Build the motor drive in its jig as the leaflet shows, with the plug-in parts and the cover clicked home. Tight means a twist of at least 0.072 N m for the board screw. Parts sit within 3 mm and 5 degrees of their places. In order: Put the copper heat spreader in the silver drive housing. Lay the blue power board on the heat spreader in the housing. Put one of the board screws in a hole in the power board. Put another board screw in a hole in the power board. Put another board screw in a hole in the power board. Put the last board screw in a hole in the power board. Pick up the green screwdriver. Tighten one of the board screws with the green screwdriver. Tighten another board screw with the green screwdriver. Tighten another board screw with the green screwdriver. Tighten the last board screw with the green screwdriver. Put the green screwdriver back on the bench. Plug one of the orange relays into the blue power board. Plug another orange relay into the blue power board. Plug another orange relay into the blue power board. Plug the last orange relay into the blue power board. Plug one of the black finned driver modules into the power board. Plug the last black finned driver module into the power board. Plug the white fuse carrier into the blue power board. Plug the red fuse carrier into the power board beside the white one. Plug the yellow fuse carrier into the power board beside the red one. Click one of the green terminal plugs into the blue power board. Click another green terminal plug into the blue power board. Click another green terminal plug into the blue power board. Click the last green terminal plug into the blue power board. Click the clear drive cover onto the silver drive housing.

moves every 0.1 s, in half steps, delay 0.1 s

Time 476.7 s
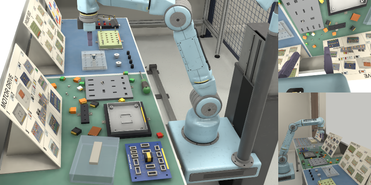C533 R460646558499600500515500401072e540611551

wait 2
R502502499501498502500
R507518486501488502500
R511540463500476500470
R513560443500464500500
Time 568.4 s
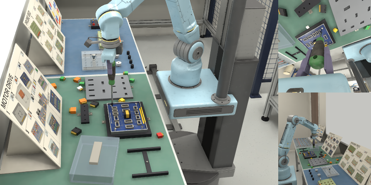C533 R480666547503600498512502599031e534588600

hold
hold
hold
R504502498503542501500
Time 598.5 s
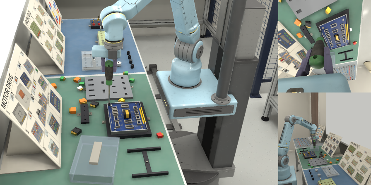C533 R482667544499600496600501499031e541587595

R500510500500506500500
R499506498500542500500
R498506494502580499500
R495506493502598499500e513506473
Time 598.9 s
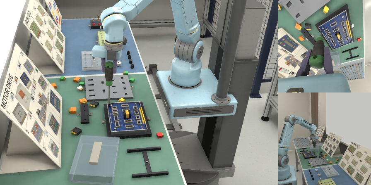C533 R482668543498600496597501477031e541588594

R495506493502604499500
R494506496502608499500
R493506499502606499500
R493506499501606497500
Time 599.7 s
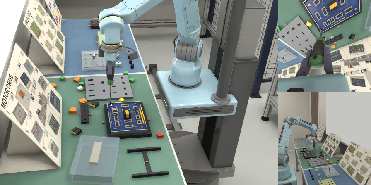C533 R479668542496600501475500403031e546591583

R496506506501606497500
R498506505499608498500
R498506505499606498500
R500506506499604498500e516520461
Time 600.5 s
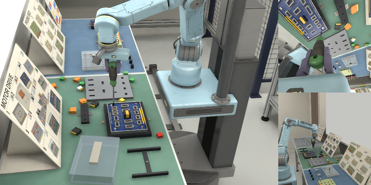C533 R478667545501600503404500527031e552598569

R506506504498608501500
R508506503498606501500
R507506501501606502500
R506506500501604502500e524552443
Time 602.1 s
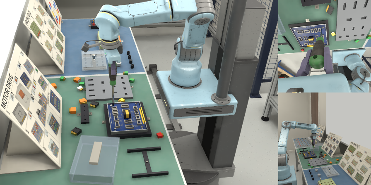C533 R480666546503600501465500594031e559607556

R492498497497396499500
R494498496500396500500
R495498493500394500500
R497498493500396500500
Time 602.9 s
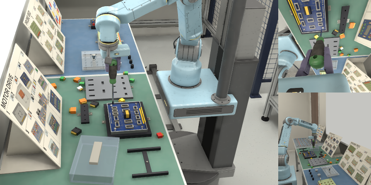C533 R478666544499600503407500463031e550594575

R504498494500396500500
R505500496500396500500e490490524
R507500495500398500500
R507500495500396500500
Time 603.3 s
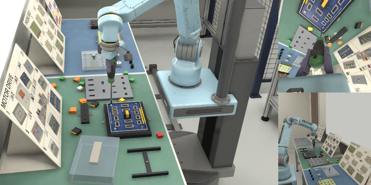C533 R478666543497600502452500412031e547591581

R507500497500398500500
R508500499500396500500
R509498501500396500500
R506498504500398500500
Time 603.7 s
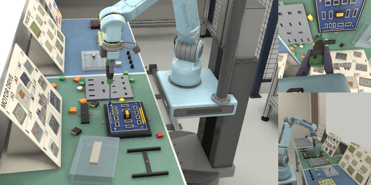C533 R480666542496600499530500404031e544589587

R506500504500396500500
R506500504501396502500e496496517
R506498504500402500500
R504498505500418500500
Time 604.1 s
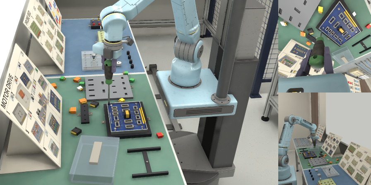C533 R481666543497600498588501453031e542588592

R500500506500440500500
R501502502500466500500
R500502500
R500504500
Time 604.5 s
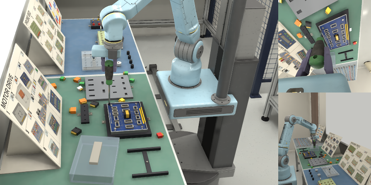C533 R482666543499600497600501499031e541588594

R500506500
R500508500
R500510500500504500500
R499506498500536500500
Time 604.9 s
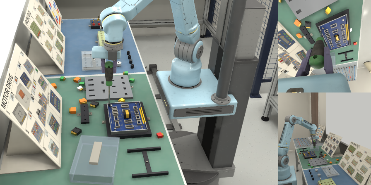C533 R482668543499600497600501498031e541588594

R498506496500574500500
R496506495500592500500
R496506495502596499500
R494506496502596499500e512508471
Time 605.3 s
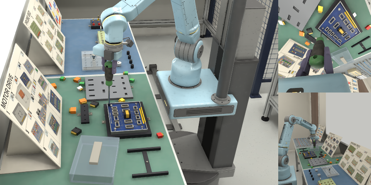C533 R481668542497600497585501447031e542588592

R495506498502596499500
R493506499502598499500
R491506499501598497500
R494506500501598497500
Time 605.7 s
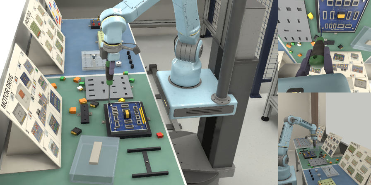C533 R480668542495600499537501407031e545589587

R494506502501596497500
R495506504501596497500e512512467
R495506504499592498500
R498506501500560500500
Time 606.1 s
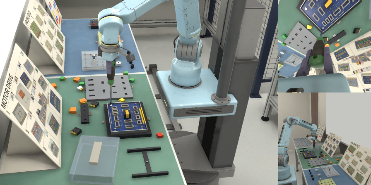C533 R478667542497600501465500406031e547591581

R500506500
hold
R500506500499502498500
hold
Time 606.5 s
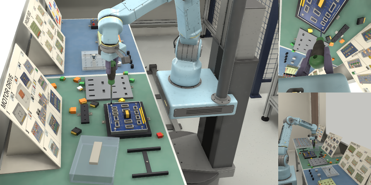C533 R478667543496600502442500418031e548592579

hold
R502500499
R502492499
R501490502
hold
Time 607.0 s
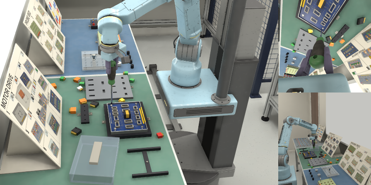C533 R478667542497600502442500419031e548592579

R500502500
R499504498
R500506500
R500508500
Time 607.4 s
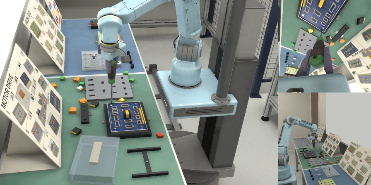C533 R478667543497600502442500419031e548592579

hold
hold
R499504503500528500500
R499504507500558500500
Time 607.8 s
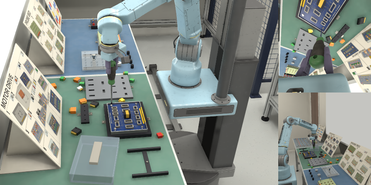C533 R478667543497600502442500419031e547592579

R499504507500568500500
R500504504499564498500
R501504502501540497500
hold
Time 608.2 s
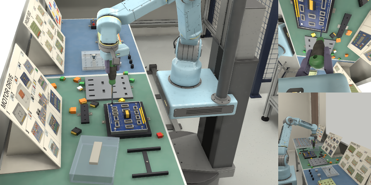C533 R477667544498600503412500452031e549594576

R502504499500504500500
hold
hold
R501504502499528498500
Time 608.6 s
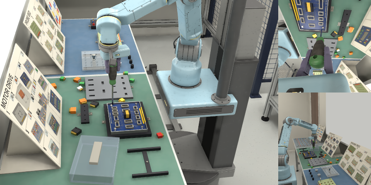C533 R478667544498600503409500459031e549594575

R502504504499558498500
R502504506499568498500e515516474
R502504504500564500500
R503504501500540500500
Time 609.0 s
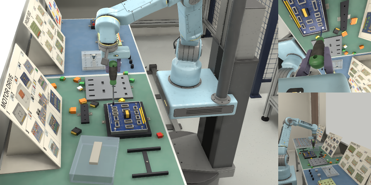C533 R478667545500600503400501491031e551596572

hold
R500504500498504501500
hold
hold
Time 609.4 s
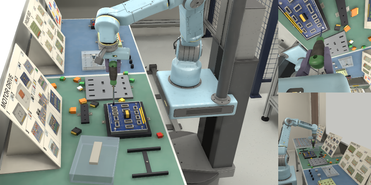C533 R478667545501600503400500509031e552597570

R502496499
R502490499
hold
hold
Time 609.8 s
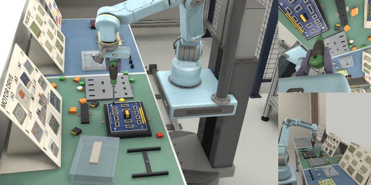C533 R478666545500600503400500510031e553597571

R499502498
R500506500
R500508500
R500506500
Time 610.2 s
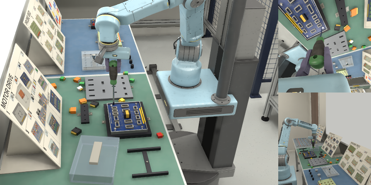C533 R478667545500600503400500510031e553597570

R500504500
hold
hold
R501504502500528500500
R503504503500558500500
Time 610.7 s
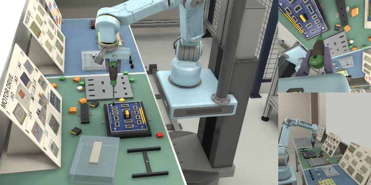C533 R478667545501600503401500512031e552597570

R505504502500568500500
R503504503500566500500
R503504503500542500500
hold
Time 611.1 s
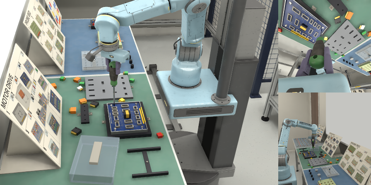C533 R479667546502600502417501556031e555600565

R500504500
hold
R500504500500506500500
R502504499500530500500
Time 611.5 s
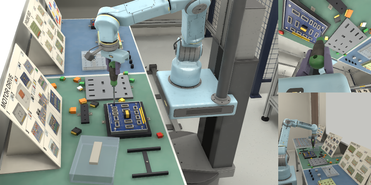C533 R479667546502600502419501558031e555600565

R504504500500554500500
R506504500500566500500
R504504500498566501500
R502504499498542501500
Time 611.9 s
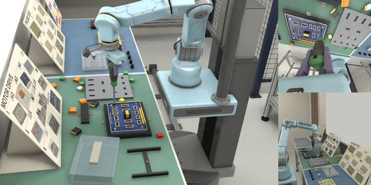C533 R480667546503600501447501585031e557603561

hold
R499504498501504502500
hold
hold
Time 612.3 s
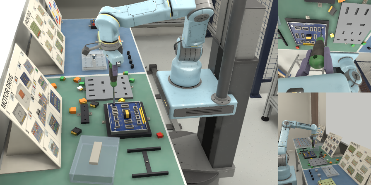C533 R480667546503600501458501591031e558605558

R502504499500528500500
R504504498500558500500
R506504498501570502500
R503504497499566503500
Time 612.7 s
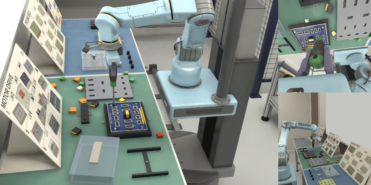C533 R481667546504600500484501599031e559608556

R501504497501542502500
hold
hold
R500494500498494501500
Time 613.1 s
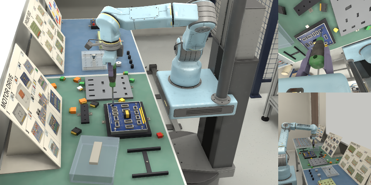C533 R481667546503600499509501600031e561613551

R498486501498484501500
R498488501498470501500
R496494502500456500500
R496498502500430500500
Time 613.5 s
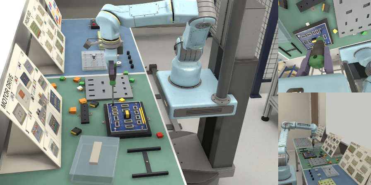C533 R481666546503600499492501600031e561610554

R492500501500406500500
R492500501500398500500
R493498499500396500500
R494498496500394500500
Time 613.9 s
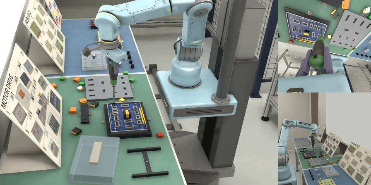C533 R479666546502600502430500571031e557602562

R491498495500396500500
R493500494499394498500
R496500495499396498500
R497500493500396500500
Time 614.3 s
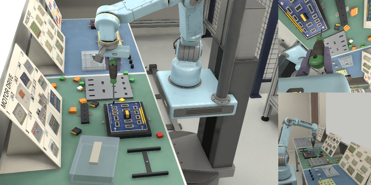C533 R478666545501600503400501499031e552596572

R499498492500394500500e487486525
R501498491500396500500
R503500492500398500500
R504500494500396500500
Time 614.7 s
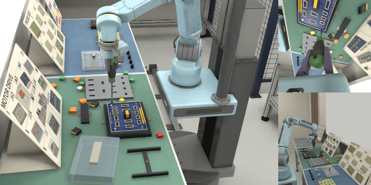C533 R478666544498600503424500435031e548593578

R504500494500398500500
R504498494500418500500
R503500497500440500500
R502500499500468500500
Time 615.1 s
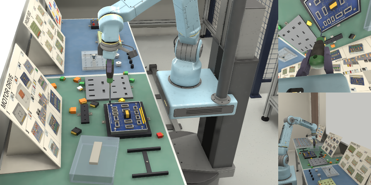C533 R478666542496600501491501400031e545590584

R502502499500490500500
R500504500
R500508500
R501510502
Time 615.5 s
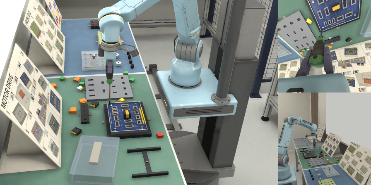C533 R478666542496600500501500400031e545590585

R501508502500504500500
R498504501500528500500
R496504502500556500500
R497504503500568500500e512510476
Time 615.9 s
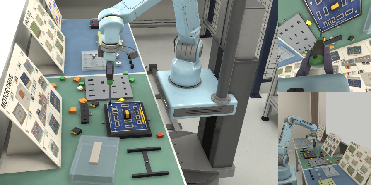C533 R478667542496600501492500400031e545590584

R497504503500564500500
R499504503501540497500
R501504502501514497500
hold
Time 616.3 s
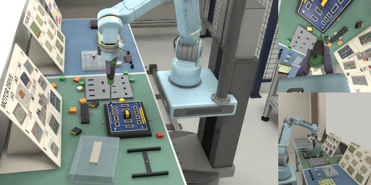C533 R478667543497600502451500413031e547592580

hold
R500498500
R500490500
hold
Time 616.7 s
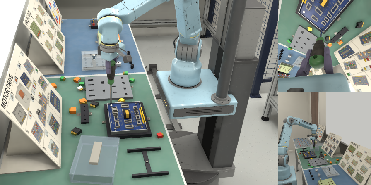C533 R478667543497600502451500413031e547592580

hold
R500502500
R500506500
R500508500
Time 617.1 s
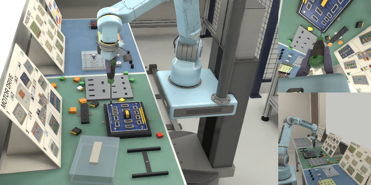C533 R478667543497600502451500413031e547592581

R500506500
hold
R500504500
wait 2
R500504504500548500500
R499504509500596500500
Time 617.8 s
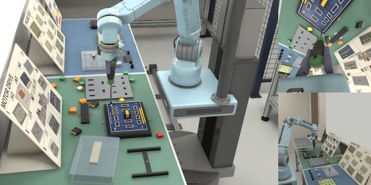C533 R478667543497600502451500413031e547592580

R502504510502614499500
R502504510501614497500
R504504509499616498500e523520460
R507504506500612500500
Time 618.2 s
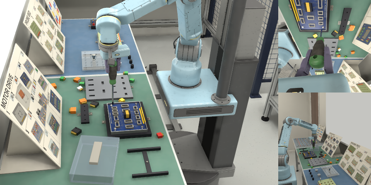C533 R478667545500600503404500473031e550594575

R508504503500614500500
R508504503500616500500
R509504501500614500500
R508504499500614500500
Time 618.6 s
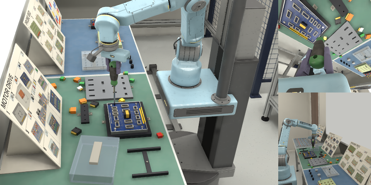C533 R479667546502600502417501556031e555600566

R507504497500616500500
R507504497501604502500
R506504498501568502500
hold
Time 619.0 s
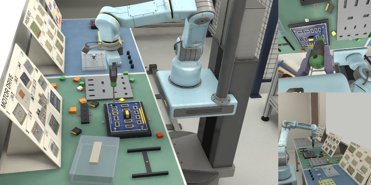C533 R481667546504600500485501599031e560608555

hold
R499504498499500503500
hold
hold
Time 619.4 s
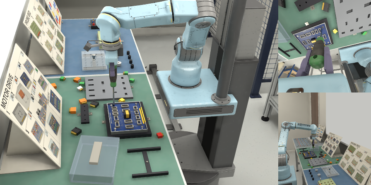C533 R481667546503600499496501600031e561610554

R499496498
R499490498
hold
hold
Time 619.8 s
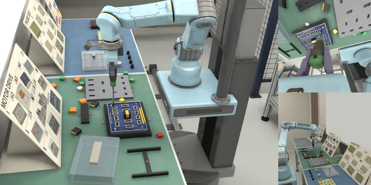C533 R481667546503600499496501600031e561609554

R500502500
R500506500
R499508498
R499508498
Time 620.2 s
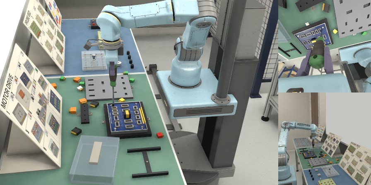C533 R481667546502600499496501600031e561610554

hold
hold
R498494501497494499500
R498486501497484499500
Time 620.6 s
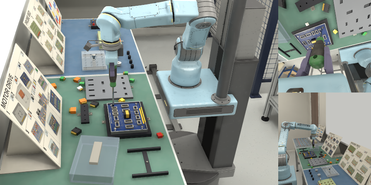C533 R481667546503600499495501600031e561610553

R498488501498470501500
R496496502500454500500
R494500502500428500500
R493498503500404500500
